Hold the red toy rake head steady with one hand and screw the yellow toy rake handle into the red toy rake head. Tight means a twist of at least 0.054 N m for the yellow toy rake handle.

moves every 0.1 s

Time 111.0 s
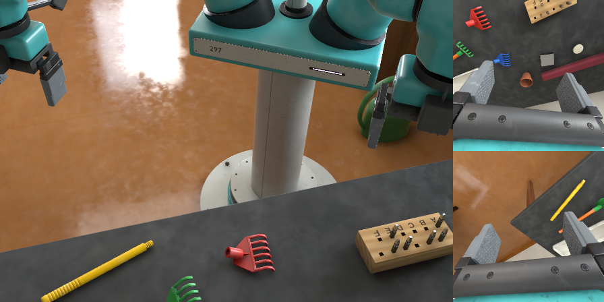C547 R423624400500600500595500469094 L557611358500600500595500469094

R500500500500500500496 L500500500500500500497
R501501499500499500500 L499501500500499500500
R501503498500497500494 L498503500500497500496
R502505496500493500500 L495506501501495500500
R504508493500489500496 L491509502501492501496
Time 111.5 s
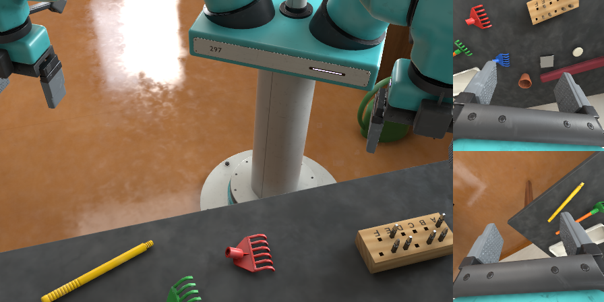C547 R423625399500600500597500476082 L555613359499600500597501475083

R505511490500486500500 L488513502501488501500
R505512489500484500496 L487515502501486501496
R506514489500482500500 L485517502501485501500
R507514489500482500495 L485516503501485501496
R506514488500482500500 L485516503501486501500
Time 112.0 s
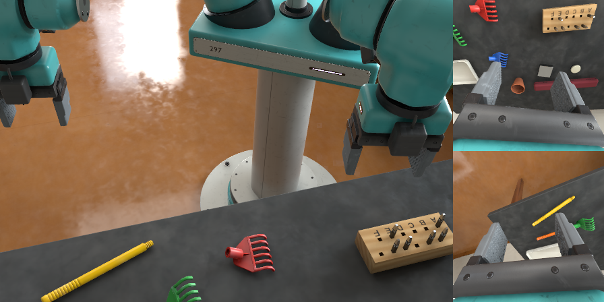C547 R427632393500600501600500508073 L547621360497600502600503501075

R506513488500482500496 L486516502501485501496
R506513488500482500500 L486517502502485501500
R507514488500481500496 L485517503502485501496
R506514488499482500500 L485516503501485501500
R506514488499482500495 L485516502501485501496
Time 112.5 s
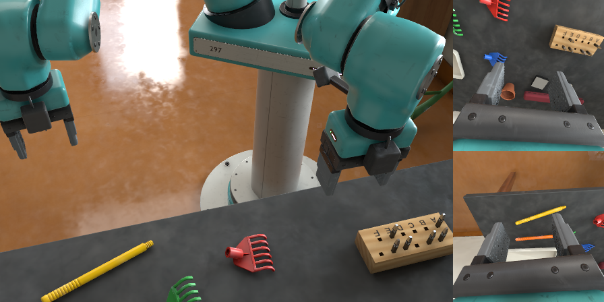C547 R430639387500600500593500538065 L540629361495600503596504527067

R506514489500481500500 L485517502501485502500
R507514489500482500496 L486516502501486502496
R507513488500482500500 L486516502501486501500
R506514488500482500496 L485517502501485501496
R506513488500482500500 L485516503501485501500
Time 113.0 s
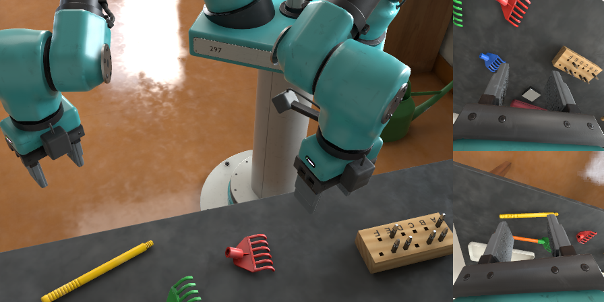C547 R433647380500600500572500570052 L531639362491600503583506555055

R506514489500482500495 L486516503501485501496
R507514488500482500500 L485517502501485501500
R506514488500482500496 L485516502502485501496
R506513488499482500500 L486516502502485501500
R506514489499482500496 L485516502501485501497
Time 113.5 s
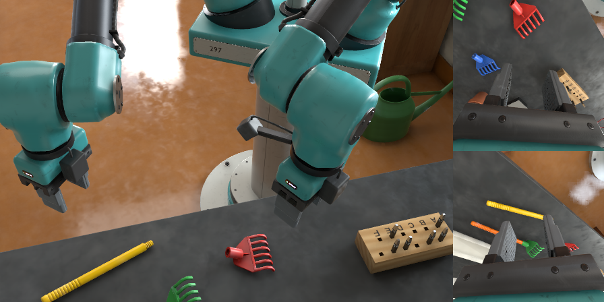C547 R437654373500600500544500590039 L523648363489599504564505576044

R506514489500482500500 L485515502501486502500
R506514488500481500500 L485517502501486502496
R506513488500482500500 L486517502501485501500
R506514489500482500500 L485516502501485501500
R506516489500482500500 L486517502501485501500
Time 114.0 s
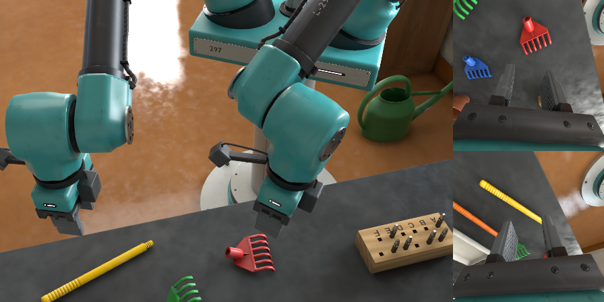C547 R440662367500600501511499599039 L515657364485599502541504591040

R505515490499482500497 L487517502501485501500
R505516491499482500500 L487517502501485501500
R504516492500482500500 L488518502501485501500
R504518493500482500500 L489519502501485501500
R504518493500481500500 L489519502501485501500
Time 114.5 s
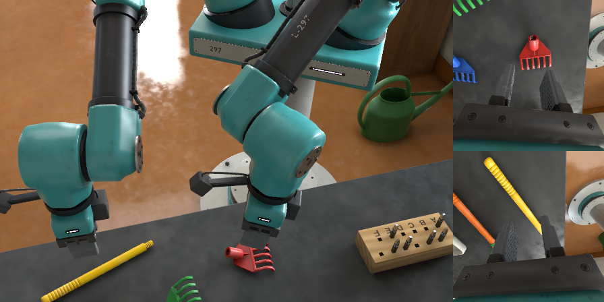C547 R443671363500600500476500597036 L509667365483599500514503599040

R504517493500482501500 L489519501501485501500
R504517492500482500500 L489519501501485502500
R504516493499483500500 L490518502501486501500
R503515494499485500500 L491516501501488501500
R502511495500488500500 L493512501501491501500
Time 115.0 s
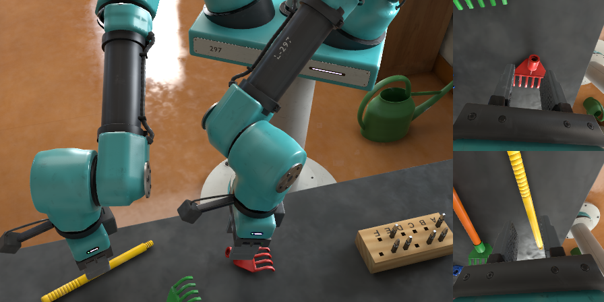C547 R445680359500600500447500585036 L503677366482598497488500599040

R502507497500493500500 L496508500501494501500
R501503499500496500500 L498503500500497500500
hold
hold
L500500500
R500500500500501500495
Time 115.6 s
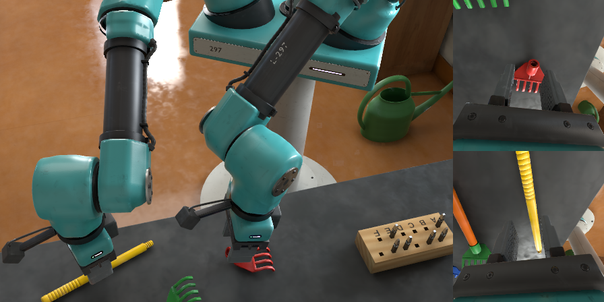C547 R445681358500600500443500582036 L503678366482598497484500599040

R500501500 L500501500
R500502501500500500490 L500503501
R500505502 L500506502
R499508504 L500508503
R499512504500501500500 L500511504
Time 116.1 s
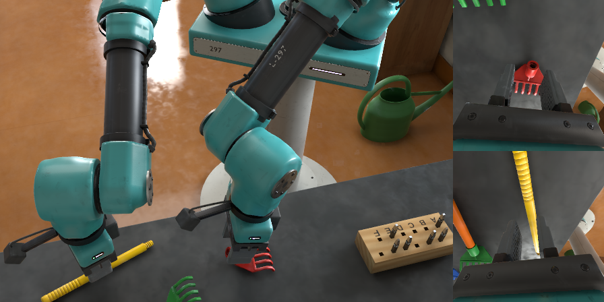C547 R445683359500600500443500582025 L502680366482598497484500599040

R499513504 L500513504
R500513503 L500513502
R500511501 L500511501
R500509500 L500508500
R500506500 L500505500
